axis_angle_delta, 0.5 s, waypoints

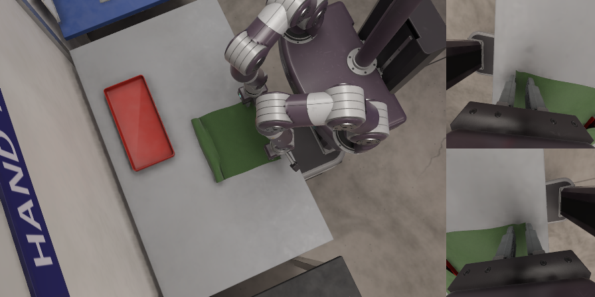R 241 -108 14, 1 1 -100, -100 1 -1, 24. L 241 111 14, -1 1 -100, 100 0 -1, 24. Base. Camera 522 322 1462, -8 -21 -98, -92 40 -1

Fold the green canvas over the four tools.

right position: -0.1 0.0 -0.4
left position: 0.0 0.0 -0.4
base: 0.0 0.0 0.0
